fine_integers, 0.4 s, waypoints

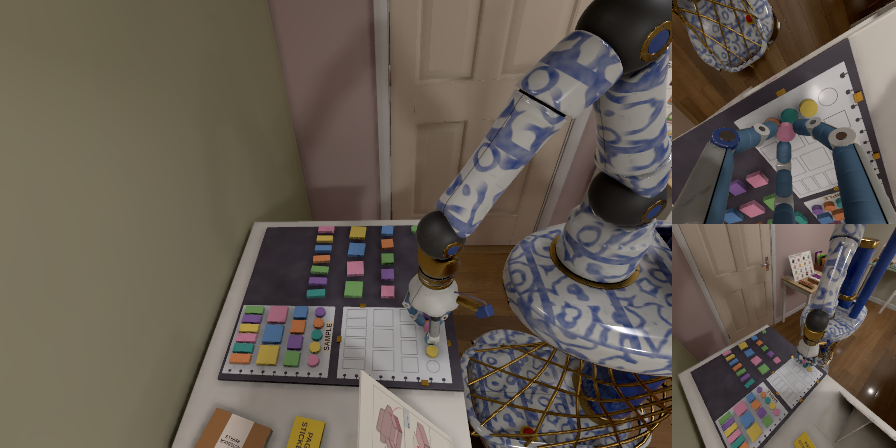R 398 144 48, 1 -1 -100, 86 50 0, 20, tips 0 -17 146, 18 10 147, -15 8 146. Base. Camera 473 565 715, 14 -72 -68, -99 -9 -11
39832,14400,4787,15599,27155,-101,2007,0,-1668,14609,1792,1004,14694,-1465,841,14603,0,0,0

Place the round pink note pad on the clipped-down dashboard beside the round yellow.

39549,20379,4170,15612,27179,-1,1632,0,-1546,14563,1530,919,14525,-1292,821,14541,0,21,1
